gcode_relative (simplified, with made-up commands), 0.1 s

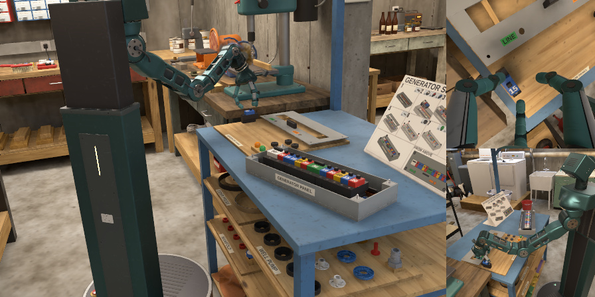R 548 -295 99, -26 -22 -94, -92 37 17, 62, tips 0 -39 153, 34 20 153, -35 20 153. Base. Camera -1259 -874 576, 87 35 -34, 35 -93 -6

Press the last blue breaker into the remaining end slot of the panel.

G91 G1 X-0.1 Y-0.2 Z-7.1 A0.0 B0.0 C0.0 S62.1
